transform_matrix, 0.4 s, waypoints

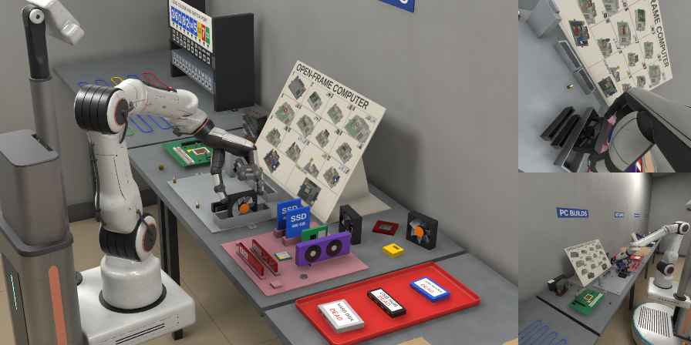R 438 73 892, -7 -46 -88, 99 -13 -1, 57, tips 21 12 177, 21 121 178, 9 61 106, -14 57 94, -31 55 85. Base. Camera -632 -1629 1888, 50 76 -42, 83 -55 0
matrix: 0.114 0.991 -0.069 0.438 0.876 -0.133 -0.465 0.073 -0.470 -0.008 -0.883 0.892; gripper: 0.057; thumb: 0.021 0.012 0.177; index: 0.021 0.121 0.178; middle: 0.009 0.061 0.106; ring: -0.014 0.057 0.094; little: -0.031 0.055 0.085
base: 0.000 0.000 0.000

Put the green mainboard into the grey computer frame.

matrix: 0.113 0.991 -0.069 0.437 0.875 -0.132 -0.465 0.073 -0.470 -0.008 -0.883 0.934; middle: 0.009 0.062 0.106; little: -0.030 0.055 0.085
